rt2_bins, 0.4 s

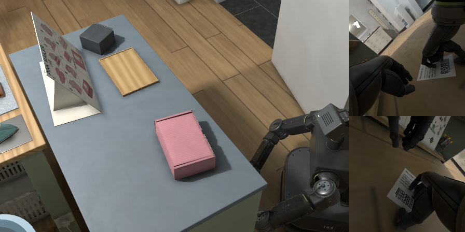R 499 -60 0, 7 0 -100, 99 -11 7, 29, tips 13 10 91, 13 68 92, 5 37 63, -8 34 55, -18 33 50. L 558 16 64, 15 -27 -95, -46 83 -31, 9, tips 13 -28 105, 18 -50 105, 3 -49 106, -10 -50 102, -23 -52 92. Base. Camera 454 1265 2089, 17 -64 -75, -98 -21 -5

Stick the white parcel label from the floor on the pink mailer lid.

0 133 128 129 128 128 128 164 128 128 128 128 128 128 128 128 128 128 128 128 128 128 128 128 128 128 128 128 128 227 128 128 128 128 128 128 128 128 128 128 128 128 128 128 128 128 128 128
